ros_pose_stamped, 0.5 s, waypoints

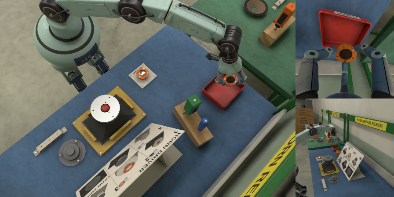R 683 316 974, 29 13 -95, 28 94 21, 53, tips 0 -32 146, 32 17 146, -31 18 146. Base. Camera 769 -290 1909, -27 29 -92, 71 70 1
pose: {position: {x: 0.6825, y: 0.3157, z: 0.9743}, orientation: {x: 0.155, y: 0.975, z: 0.087, w: 0.134}}
gripper: {position: 0.0531}
thumb: {thumb_x: 0.0000, thumb_y: -0.0317, thumb_z: 0.1459}
index: {index_x: 0.0319, index_y: 0.0174, index_z: 0.1461}
middle: {middle_x: -0.0310, middle_y: 0.0178, middle_z: 0.1462}
base: {forward: 0.0000, left: 0.0000, turn_left: 0.000}

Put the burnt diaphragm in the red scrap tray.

pose: {position: {x: 0.6863, y: 0.3217, z: 0.9313}, orientation: {x: 0.182, y: 0.970, z: 0.092, w: 0.133}}
gripper: {position: 0.0384}
thumb: {thumb_x: 0.0000, thumb_y: -0.0271, thumb_z: 0.1446}
index: {index_x: 0.0219, index_y: 0.0141, index_z: 0.1439}
middle: {middle_x: -0.0215, middle_y: 0.0143, middle_z: 0.1435}
